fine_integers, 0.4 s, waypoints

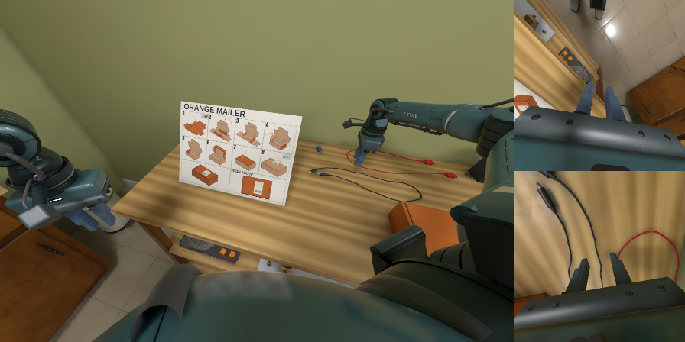R 439 -600 64, -1 -1 -100, 76 -65 0, 38. L 401 206 177, 0 1 -100, 0 100 1, 22. Base. Head -22 44. Camera 105 -31 506, 67 -27 -70, -38 -93 0
43911,-60043,6351,28480,13161,-162,3822,40100,20553,17704,32,-31378,-151,2168,0,0,0,-3846,7693

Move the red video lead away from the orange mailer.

43510,-62255,6001,27620,13953,-1239,2823,40108,20546,17706,32,-31378,-152,2168,-5,-9,-1,-3834,7691
